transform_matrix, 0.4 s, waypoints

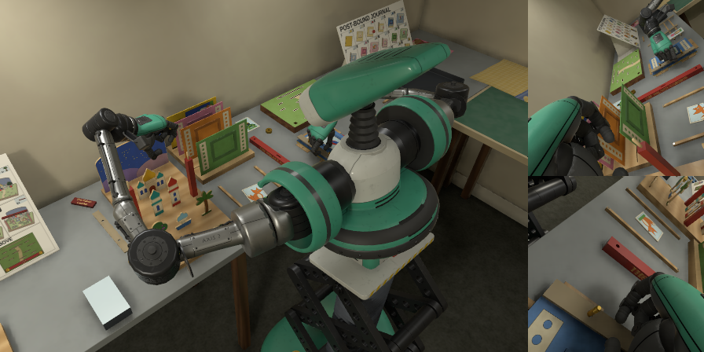R 387 -236 16, 1 -1 -100, -3 100 -1, 9, tips 18 30 107, 18 63 108, 6 45 63, -10 42 56, -22 42 51. L 477 290 261, 7 -26 -96, -23 94 -26, 17, tips 17 -24 107, 17 -69 108, 6 -43 74, -10 -41 66, -21 -39 60. Base. Camera -374 664 992, 56 -47 -68, -65 -76 0
right matrix: -1.000 -0.026 0.009 0.387 -0.027 1.000 -0.012 -0.236 -0.008 -0.012 -1.000 0.016; gripper: 0.009; thumb: 0.018 0.030 0.107; index: 0.018 0.063 0.108; middle: 0.006 0.045 0.063; ring: -0.010 0.042 0.056; little: -0.022 0.042 0.051
left matrix: -0.970 -0.232 0.066 0.477 -0.241 0.936 -0.255 0.290 -0.003 -0.264 -0.965 0.261; gripper: 0.017; thumb: 0.017 -0.024 0.107; index: 0.017 -0.069 0.108; middle: 0.006 -0.043 0.074; ring: -0.010 -0.041 0.066; little: -0.021 -0.039 0.060
base: 0.000 0.000 0.000

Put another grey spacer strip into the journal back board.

right matrix: -1.000 -0.026 0.010 0.387 -0.026 1.000 -0.012 -0.236 -0.010 -0.012 -1.000 0.007; gripper: 0.000; thumb: 0.017 0.036 0.104; index: 0.019 0.056 0.105; ring: -0.010 0.043 0.056; little: -0.021 0.042 0.051
left matrix: -0.970 -0.232 0.066 0.477 -0.241 0.936 -0.255 0.290 -0.002 -0.264 -0.965 0.261; middle: 0.006 -0.043 0.073
